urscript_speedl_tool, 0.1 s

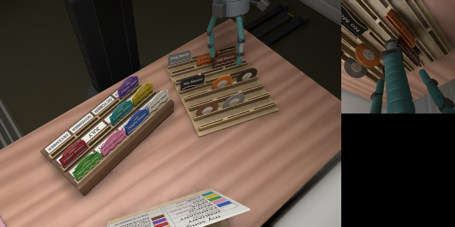R 189 677 658, 11 95 -29, -33 32 89, 94. Base. Camera 764, 0 84 54, 100 0 0

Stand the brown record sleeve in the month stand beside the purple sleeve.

speedl(in_tool([-0.021, 0.025, -0.004, -0.35, 0.05, -0.02]), a=5)
rq_move(147)
set_base([0.000, 0.000, 0.00])
